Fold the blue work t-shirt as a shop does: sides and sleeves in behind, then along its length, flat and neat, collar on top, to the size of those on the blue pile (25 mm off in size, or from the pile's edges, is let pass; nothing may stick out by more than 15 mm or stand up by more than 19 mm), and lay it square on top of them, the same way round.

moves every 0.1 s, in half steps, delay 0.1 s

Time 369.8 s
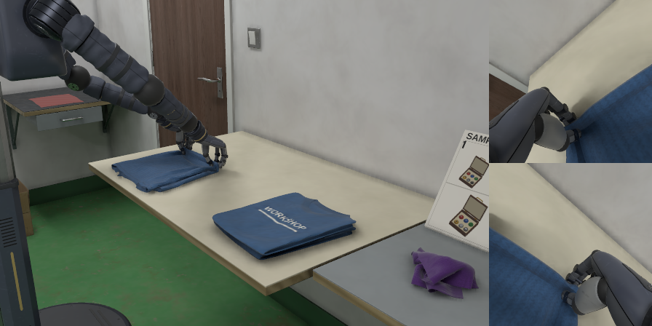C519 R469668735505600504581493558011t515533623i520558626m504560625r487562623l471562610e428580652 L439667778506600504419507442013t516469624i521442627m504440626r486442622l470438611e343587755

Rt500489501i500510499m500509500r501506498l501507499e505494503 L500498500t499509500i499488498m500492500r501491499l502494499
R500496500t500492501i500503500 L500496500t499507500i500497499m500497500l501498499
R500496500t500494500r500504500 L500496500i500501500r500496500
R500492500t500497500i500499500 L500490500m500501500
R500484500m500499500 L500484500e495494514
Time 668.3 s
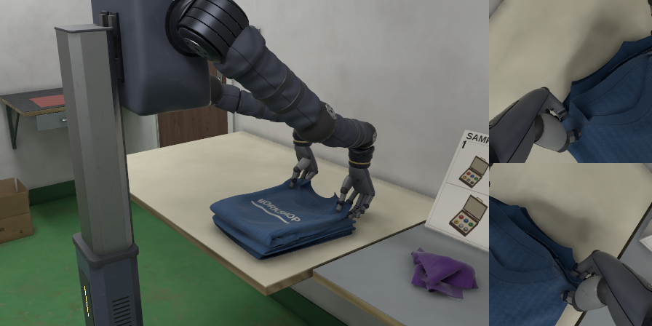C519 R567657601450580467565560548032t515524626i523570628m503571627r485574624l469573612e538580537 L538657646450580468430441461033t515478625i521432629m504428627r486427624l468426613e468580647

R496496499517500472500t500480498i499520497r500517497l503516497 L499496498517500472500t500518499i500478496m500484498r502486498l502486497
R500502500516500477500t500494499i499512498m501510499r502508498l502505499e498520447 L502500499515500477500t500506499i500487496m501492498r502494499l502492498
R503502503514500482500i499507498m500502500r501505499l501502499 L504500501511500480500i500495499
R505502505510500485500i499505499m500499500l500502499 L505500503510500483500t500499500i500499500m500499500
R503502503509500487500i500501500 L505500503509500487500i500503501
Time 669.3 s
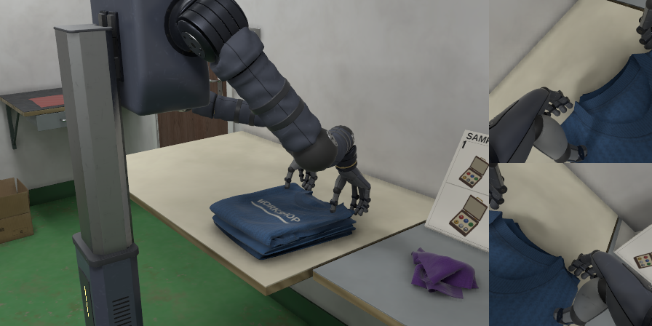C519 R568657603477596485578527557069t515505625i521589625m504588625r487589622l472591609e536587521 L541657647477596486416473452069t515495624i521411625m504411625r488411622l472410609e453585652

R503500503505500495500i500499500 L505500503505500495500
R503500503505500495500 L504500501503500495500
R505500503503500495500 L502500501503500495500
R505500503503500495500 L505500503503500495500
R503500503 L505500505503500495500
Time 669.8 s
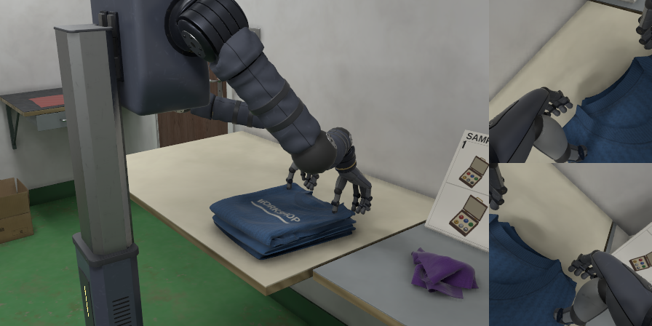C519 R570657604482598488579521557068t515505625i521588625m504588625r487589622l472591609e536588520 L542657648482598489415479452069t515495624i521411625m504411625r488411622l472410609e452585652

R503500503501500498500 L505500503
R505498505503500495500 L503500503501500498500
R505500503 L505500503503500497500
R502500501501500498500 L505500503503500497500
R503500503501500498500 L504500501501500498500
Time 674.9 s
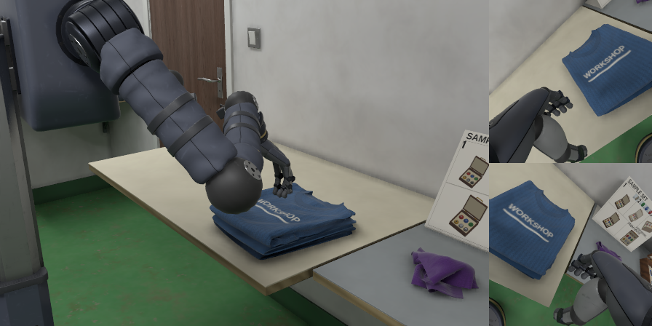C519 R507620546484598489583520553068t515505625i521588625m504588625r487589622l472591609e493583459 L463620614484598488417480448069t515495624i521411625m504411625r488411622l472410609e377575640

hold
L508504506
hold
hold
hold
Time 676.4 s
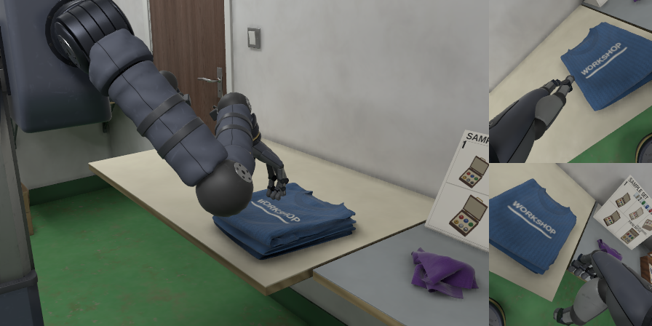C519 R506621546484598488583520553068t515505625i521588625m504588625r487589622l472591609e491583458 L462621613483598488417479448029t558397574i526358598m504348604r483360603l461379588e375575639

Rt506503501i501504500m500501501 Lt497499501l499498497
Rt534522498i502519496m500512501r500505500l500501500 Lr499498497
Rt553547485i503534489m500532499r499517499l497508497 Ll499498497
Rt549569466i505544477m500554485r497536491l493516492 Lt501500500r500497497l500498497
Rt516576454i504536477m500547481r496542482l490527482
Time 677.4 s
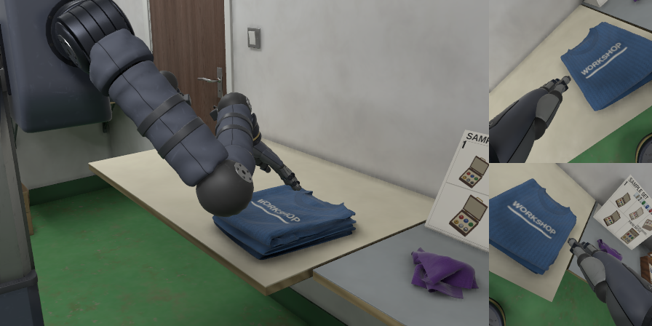C519 R506621546484598488583520553029t558603575i527643597m505651605r483644598l461620589e491583458 L462621613483598488417479448029t554395574i527357597m505346602r483356599l460379588e375575639

R500532508509494489500 L510534491507504488500
R497546511512492484500m500503496l499502497 L513546486510504483500
R497546511514492482500t501500500 L512544484511504480500
R497544511514492484500l500501499 L510544485511504480500
R497544513514492484500 L511544487511504480500
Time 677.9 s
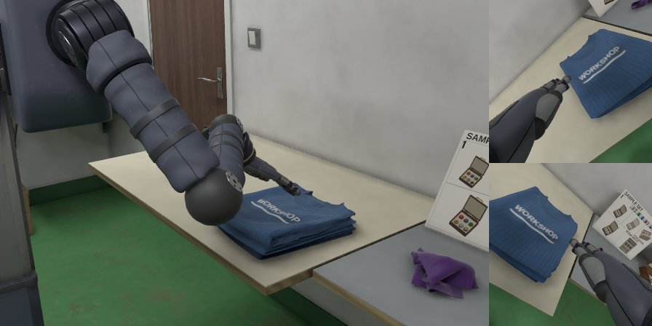C519 R506632549498600499580503559028t557604574i527643597m505651606r482645598l460623585e486586454 L465632611498600497413497450030t556396574i527357597m505346602r483358601l460379588e371581634

R497544513514492482500t498501500 L513542486511506480500
R497540513514492482500t499500500l500500499 L513542488512506482500
R497538513514492484500 L513540486512504482500
R497538513514492484500 L511538487511504480500
R495538514513492486500l500501499 L511536487510504483500e491518475
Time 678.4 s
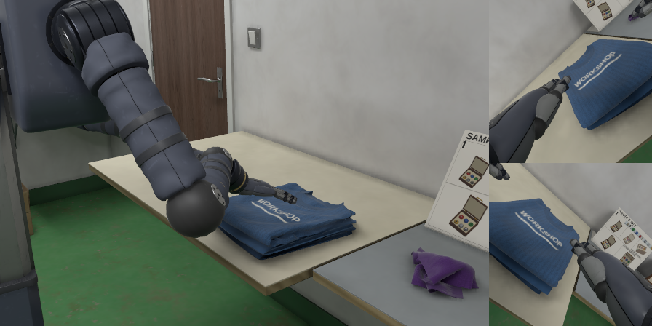C519 R506643553514598512574482565028t556604574i527643597m505651606r482645598l461622587e478590451 L470643607516598508412518455030t556396574i527357597m505346602r483358601l460379588e367587626

R495536514511494489500 L511536489508504485500e498516478
R498534515509496489500l499502498 L514534490506504486500
R498534515509496489500l499502498e479514508 L512534491506504486500
R498532515511494489500 L511532489506504486500
R495530514511494489500l500501498 L514532490506504486500
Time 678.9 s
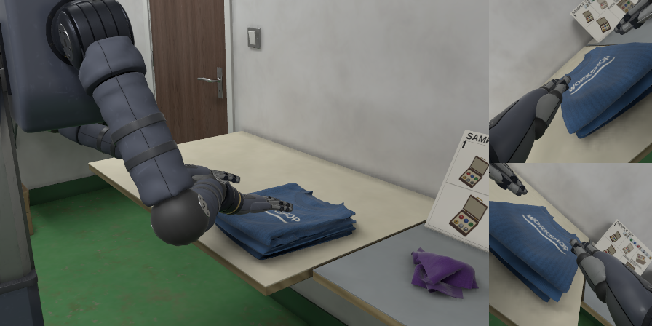C519 R506653558523595523568468566028t556604574i527643597m505651606r482645598l460624584e472594452 L474652605530595514414533460030t556396574i527357597m505346602r483358601l460379588e367592619

R496530516510494491500l500500499 L513530488505506486500
R496530516510496491500l500499501 L511528489505506488500
R496528516511496489500 L510528491507504488500
R496526516511494489500 L512526492506504486500
R497518511506496492500 L509520494504502491500
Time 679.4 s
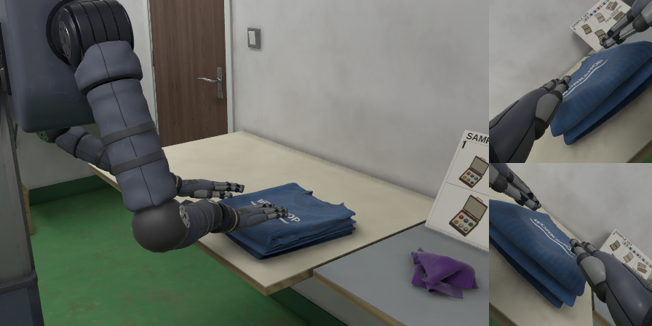C519 R505660563531589533560455565028t556604574i527643597m505651606r482645598l460623585e462599457 L478660602542589517417545467030t556396574i527357597m505346602r483358601l460379588e367597610

R497508505 L503508497501500496500
R501500502502500499500
hold
hold
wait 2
L500500500
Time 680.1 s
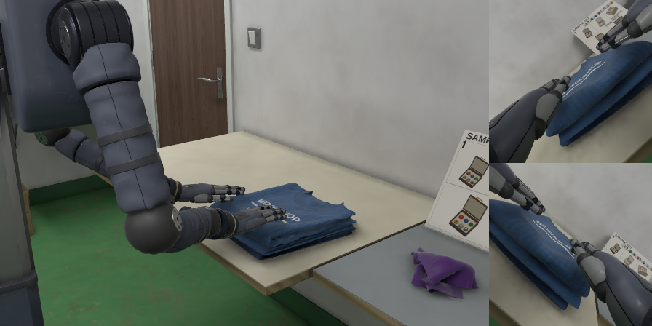C519 R505661564532588535560453565028t556604574i527643597m505651606r482645598l460623585e461600457 L478661601544588517418547467030t556396574i527357597m505346602r483358601l460379588e367597609

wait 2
R500510500 L500510500
R500520500 L500520500
R500524500 L500524500
R498522501 L500522500
R498520499 L500518500
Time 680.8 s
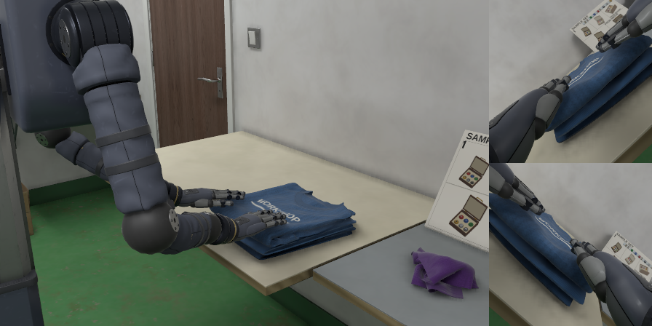C519 R505666564532588535559453565028t556604574i527643597m505651606r482645598l460623585e459601460 L478666602544588517418547467030t556396574i527357597m505346602r483358601l460379588e369598607

R499518498 L500516500
R500516500e504502507 L500516500e511502501
R500516500e504500507 L500516500e509500502
R502514499 L501514502
R500510500 L499512498
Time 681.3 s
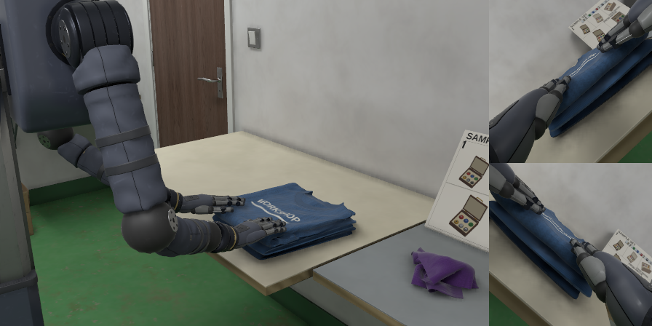C519 R505671563532588535560453565028t556604574i527643597m505651606r482645598l460623585e458601462 L478671602544588517418547467029t556396574i527357597m505346602r483358601l460379588e371599606

R500506500 L499506498
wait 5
R502500499
hold
hold
hold
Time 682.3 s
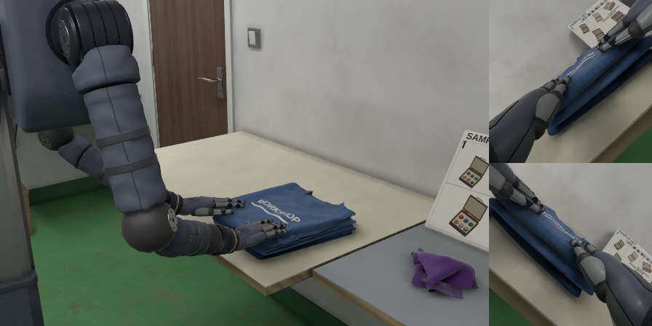C519 R505671563532588535560453565028t556604574i527643597m505651606r482645598l460623585e458601462 L478671602544588517418547467029t556396574i527357597m505346602r483358601l460379588e371599606

L500502500
R500506500 L500506500
R500510500 L500508500
R501512502 L500508500
R500514500 L500510500
R500514500 L500510500
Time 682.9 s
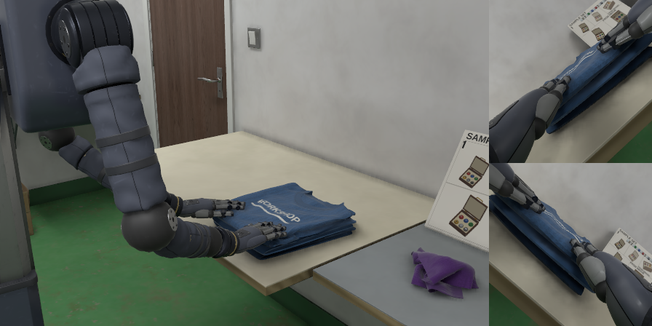C519 R505674564532588535560453565028t556604574i527643597m505651605r482645598l460623585e458602464 L478673602544588517418547467029t556396574i527357597m505346602r483358601l460379588e372600605

R500512500 L500508500
R500510500m500503496 L499506498r499497495l500497496
R500508500m500504495 L500508500r499496495
R500508500m500504494 L500508500r499496494l500497495
R500510500m499504494 L502508499t500501501r499496494l499497495
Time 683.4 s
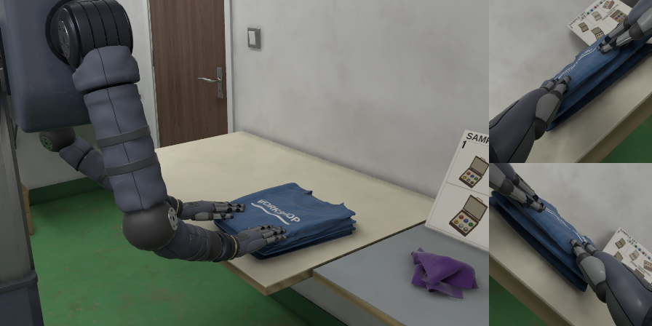C519 R505676564532588535559452565030t556604574i527644597m505653603r482645597l460623585e458602465 L478675602544588517418547467029t555396574i527357597m505346602r482356598l461378587e373600604

R500510500m499503494 L502508499r499497494l499497494
R500510500m499503494 L501508502r499497494l499497494
R500510500m500503493 L501510502r500496493l499497494
R500510500m500504492 Lr500495491l499497493
R500510500t499500500m500503493 L501508502r499495490l499496492
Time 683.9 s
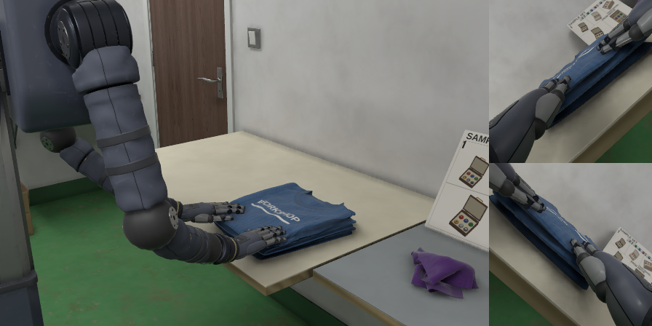C519 R505677564533588536559452565032t556604574i527645595m504657597r482646596l460623585e458602466 L478676601544588517418548467030t555396574i527356597m505346601r482353595l460375583e373600604

R500510500i500498502m500498503r500498503 L501508502r499495490l499497492
Rt500500501i500497503m500498505 Ll499497493
Rm500497505r501497504 Lt501501501m499501501r499498494
Rm500497505 Lr500503504l500502503
Ri501497504 Li500502501m499502502r501505509l501504508
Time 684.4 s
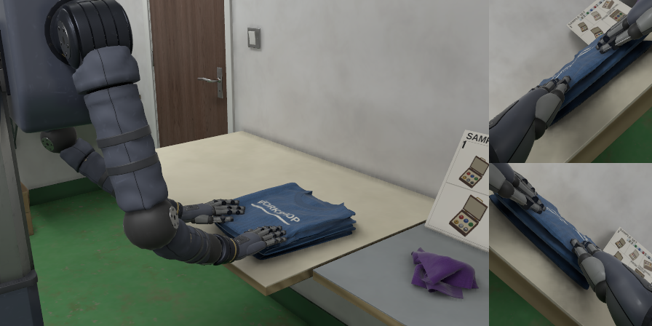C519 R505677564533587536559451564031t555604574i526644595m504656599r482646596l460623585e459602466 L478677601544588517418548467031t555396574i527356596m504346601r481348586l459371575e374600603

Rt501499501m500497504r500496503 Lm500502502
Rr500496504
Ri501496504r500496504 Li500501502r500503505l501504505
Li500502503r500503504l501504505
Rm501498502 Li500502503r500504504
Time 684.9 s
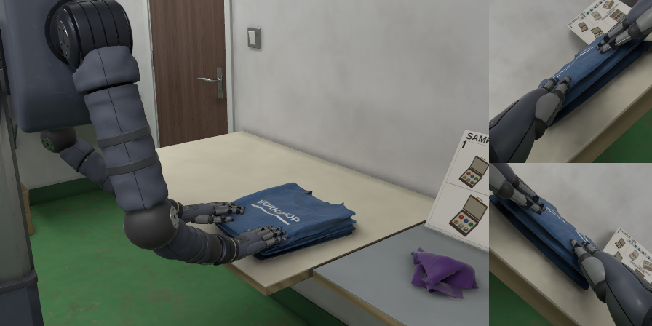C519 R505677564533587536559451564030t556604575i527643596m504654601r482645597l460623585e459602466 L478676601545588517419548467030t556396574i527356596m504346602r482354596l460377585e374600603

Rt499500500r501496504 Lr501503503
L501506502t500500501
Ri500497504m500498502
Rr500496504 Lm500501502
Li499501501r500502503
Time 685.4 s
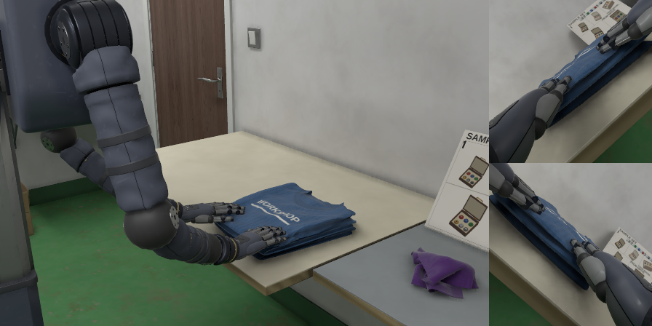C519 R505677564533587536559451564030t555604574i527644597m504653602r483645597l460623585e459602466 L478676601545588518419548467030t556396575i527357597m504347602r482355597l460378586e374600603

Lt501501500
R499506498r500497505 L501500502
R499498498495498504500 L501494502t500501500m500501500r501502502
R500494500 L501488502499500504500
R500490500495500504500r500498502 L501486502
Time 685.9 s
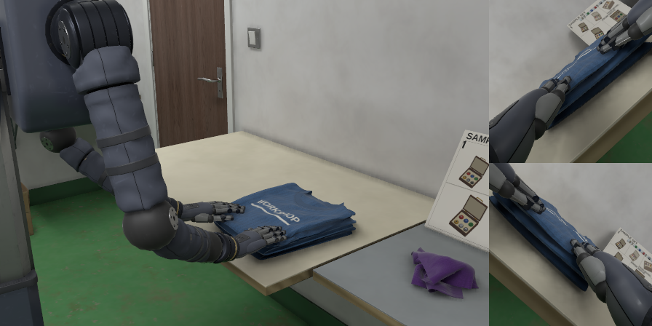C519 R505676564532588535559452565028t555604574i527642599m504652603r482643600l460623585e458602465 L478675601544588518418547467029t556397574i526357597m504348603r483357599l460378586e372600604

R500486500i501499501 L500484500t499499500i500499500m500499499l500499499
R500484500m500501499 L500482500t498498500r500499498
R500482500499500502500i500501499 L502480499t499499500
R500482500i500502498r500502497 L502480501t500499500i501499499r499498498
R500480500i499502497r500504495 L501480502i501498498
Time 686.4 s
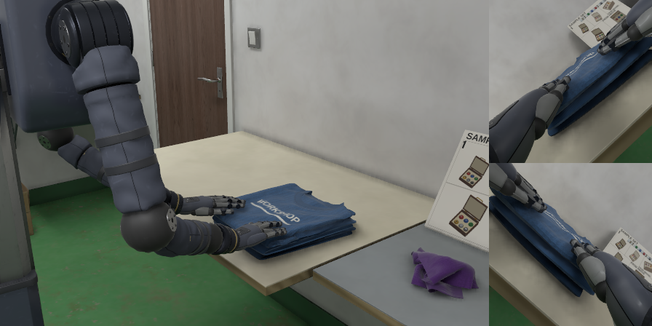C519 R505671564531589533560455566029t555604575i527642599m504653602r483640604l460623585e458602462 L478670601543589517418546467029t555396575i526356597m504347602r483356598l460377586e370599606

R500478500 L500478500
R500476500 L500478500t497499500
R500474500 L501478502t498499500
R501474502 L501478502t501500500
R500476500 L500478500500502500500
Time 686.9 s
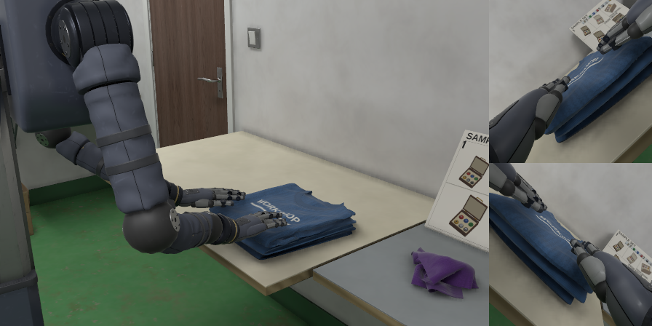C519 R505664564531589533560455566029t555604575i526643597m504653602r483641603l460623585e460600459 L478664602543589517418546467029t555396574i527356596m504347602r482355597l460377586e368598608

R500486500 L500486500
Lt501501500
hold
R500500500 Lt499500500
B501500500
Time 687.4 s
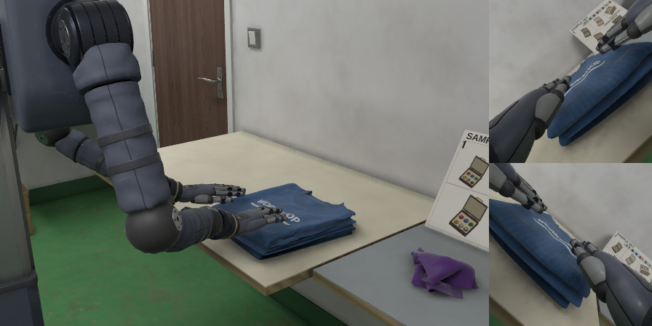C519 R505663564531589533560455566029t555604575i526643597m504653602r483641602l460623585e461600458 L478662602543589517417546468030t556396574i527356596m504347602r482355597l460377586e367597609

B508500500
B520500500
B534500500
B546500500
B554500500
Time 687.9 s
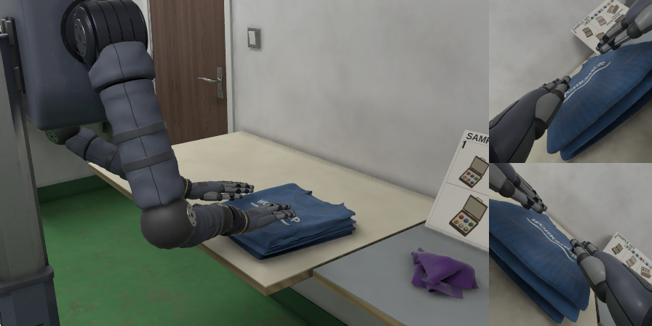C519 R516662571531589533560454566029t555604575i526643597m504653602r483641602l460623585e473600466 L490662609543588517418547468030t555396574i527356596m504347602r482355597l460377586e379597616

B558500500
B559500500
B556500500
B549500501
B538500501
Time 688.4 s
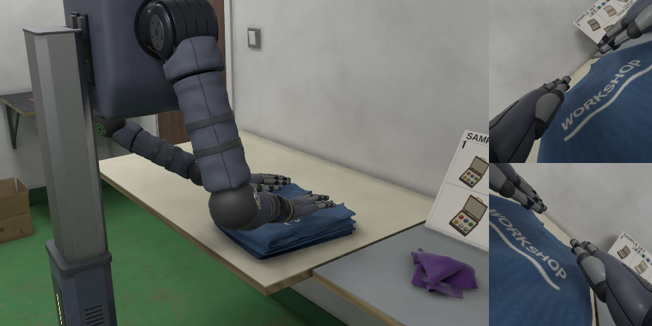C519 R543663587530589533560455566029t555604575i526643597m504653602r483641602l460623585e499600482 L517662625543589517417546468030t555396574i527356596m504347602r482355597l460377586e406597632

B526500500
B512500500
hold
hold
hold
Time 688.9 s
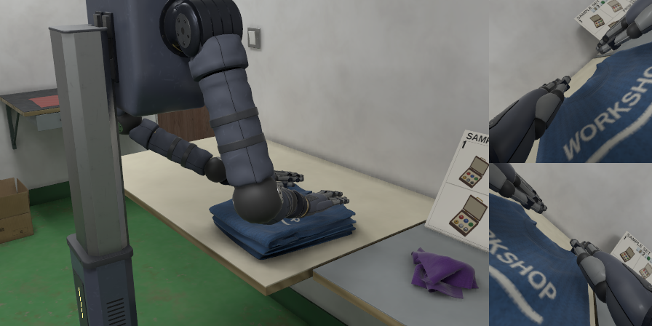C519 R548662591531589533560455566029t555604575i526643597m504653602r483641602l460623585e505600485 L522662629543589517417546468030t555396574i527356596m504347602r482355597l460377586e411597636

hold
hold
hold
hold
hold
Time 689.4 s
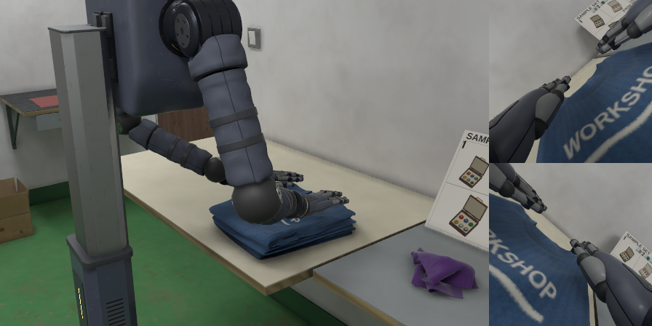C519 R549663591530589533560455566029t555604575i526643597m504653602r483641602l460623585e505600485 L522662629543589517417546468030t555396574i527356596m504347602r482355597l460377586e411597636

hold
R501502504500504500500 L503502510500496500500
R504502505499510502500 L503502518499492502500
R502502506499512502500 L503502518499490502500
R502500506498512501500 L502502516499490502500
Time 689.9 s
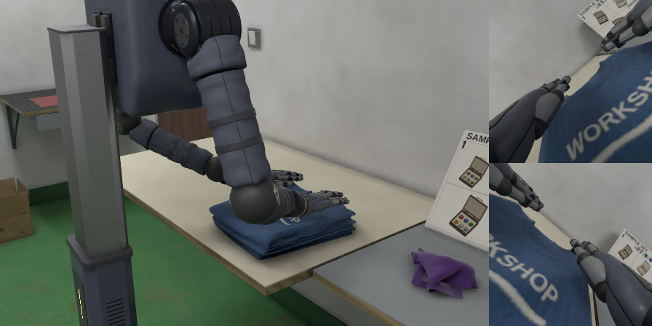C519 R549663592531590531564456563029t555604575i526643597m504653602r483641602l460623585e503601488 L523662632541589518419545463030t555396574i527356596m504347602r482355597l460377586e412598635

R502502506498512501500 L502504514499492502500
R502504506500512500500 L501506512501492502500
R501506504500512500500 L502508508501490502500
R501506502498510501500 L501508504499490502500
R500508500 L501508502
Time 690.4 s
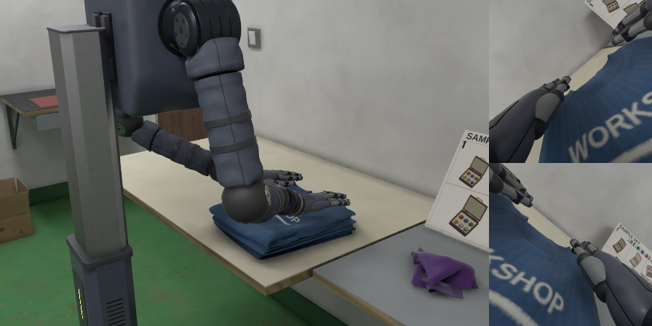C519 R550664593534590526571457556029t555604575i526643597m504653602r483641602l460623585e499603492 L523664635538590521421543456030t555396574i527356596m504347602r482355597l460377586e414599633

R500512500500502500500 L500512500
R500516500 L500516500
R500518500 L500520500
R500522500 L500522500
R500522500 L500522500
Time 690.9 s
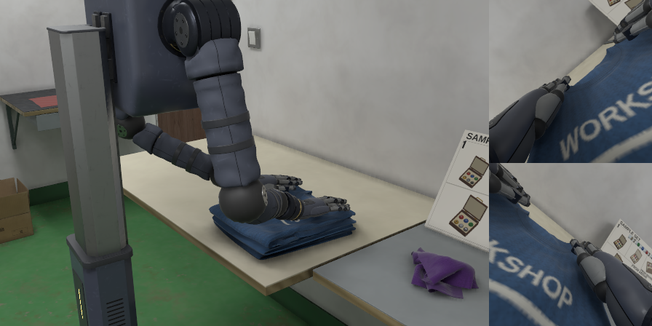C519 R550669593534590526571457555029t555604575i526643597m504653602r483641602l460623585e498603495 L523669635537590521421543456030t555396574i527356596m504347602r482355597l460377586e415600631

R499514498
L500504500
hold
hold
hold
R500504500 L500504500
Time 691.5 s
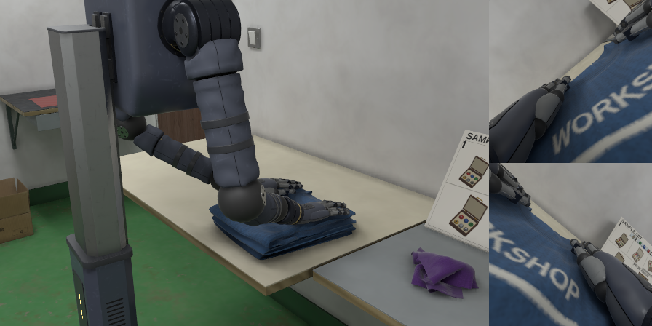C519 R549671593534590526571457555029t555604575i526643597m504653602r483641602l460623585e498603495 L523671635537590521421543456030t555396574i527356596m504347602r482355597l460377586e416600630

R500508500 L500508500
R500508500 L499508498
R500508500 L499508498
R500506500r499503496 L500510500
R500506500 L500510500
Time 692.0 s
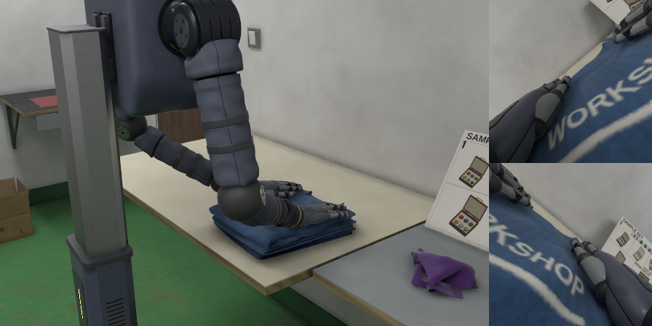C519 R549673593534590526571457555029t555604575i526643597m504653602r483641602l460623585e498604496 L523673635537590521421543456030t555396574i527356596m504347602r482355597l460377586e417601629

R500506500 L500510500
R500506500 L500510500
R500506500 L500510500
R500506500 L498508501
R500504500 L498508501t501500500
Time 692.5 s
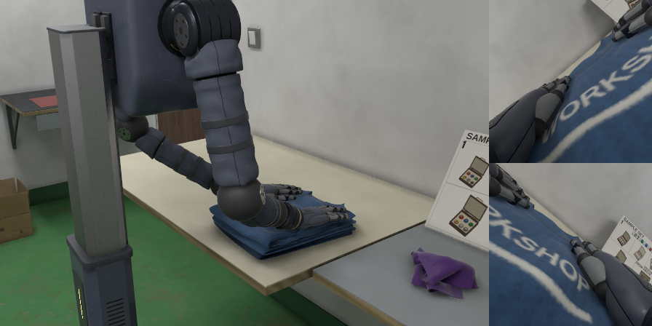C519 R549674593534590526571457555029t555604575i526643597m504653602r482641602l460623585e498604497 L523675635537590521421543456030t555396574i527356596m504347602r482355597l460377586e418601629

R500506500r500504495 L500508500
R500506500r500504494 L500508500
R500506500r500505494
Rr500504494 L500506500r501501500
Rr500504493 Li500500498
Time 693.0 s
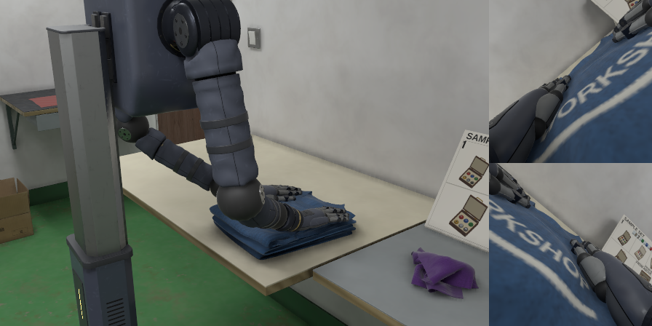C519 R549675593534590526571457555030t555604574i526643596m504653602r483645598l460623585e497604498 L523676635538590521422543456030t556396574i527355596m504346601r482355597l460377586e419601628

Rr500503495 Lr501501501
Rt501500500r499501498 Lt500501501
Ri501500501 Li500499497
R502496499 L498500501i500499497m500501501
R500486500r500501498 L498490501i500498495
R501478502r500502497 L500482500t500500501i500497494
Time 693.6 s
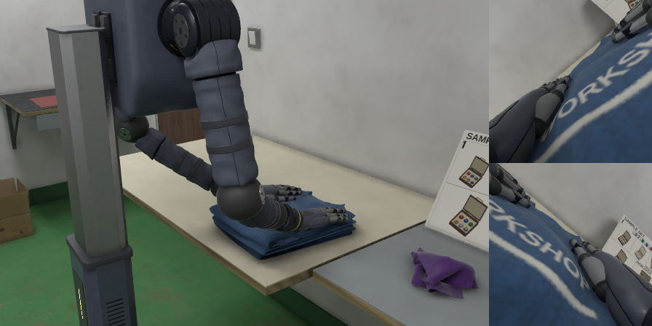C519 R549675593534590526571457555030t556604574i527644597m504653602r482644599l460623585e497604497 L523676635538590521422543456030t555396574i527356597m504347602r483355598l460377586e418601629

R502472499t499500500r500502497 L500474500i500496493
R499468498 L500468500i500498497
R498464501 L500464500t500500499i500500499
R502460499497500505500 L501458502497498505500t501500499r499500500
R507456494492502510500r500503497 L499454504493498512500t500500499
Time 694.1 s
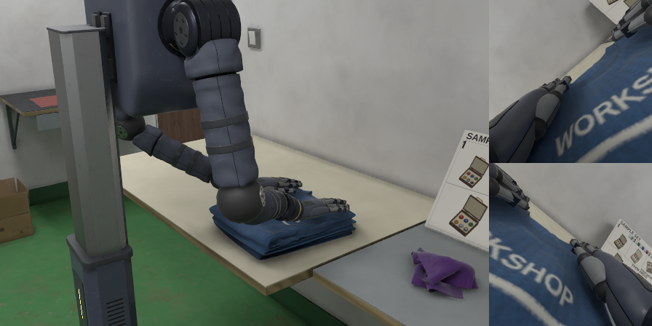C519 R549666593534591526572457555030t555604574i527644597m504653602r482643601l460623585e498603493 L523667635537591521421542455030t555396575i526356597m504347602r483356598l460377586e414600632

R506450492490502515500 L497448505492498515500i500499498
R505446486488502516500r500503497e542486478 L491444506490498517500i500499499e498478546
R505442482488502516500r500502497e546484477 L487440506491498519500e500474552
R504440478488502518500 L483438507491498519500i501498497
R502440479488502518500 L483438507490498517500i501498497
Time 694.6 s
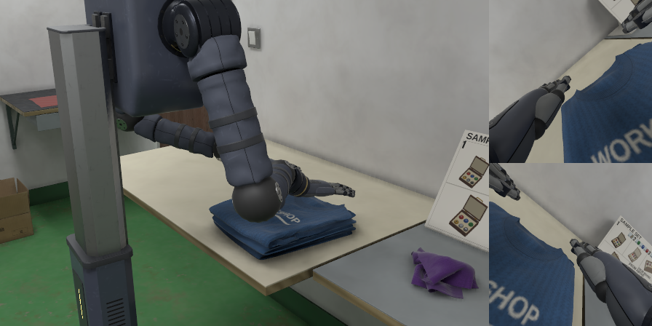C519 R550651588521597516578474557030t555604574i527643597m504653602r482645598l460623585e508599487 L520652636522597514417526451030t555396574i526357598m504347602r482356598l460377586e413594643

R502442479488502516500r500501498 L485440506490498517500
R503444481488502516500r500501498 L485444506488498518500i500499498
R502448483488504518500r500502497 L485446506488498518500
R500450485488504518500r500502497 L486450504488498518500i500498497
R498452484488504516500e532488510 L486450504488500518500i500498497e516480529
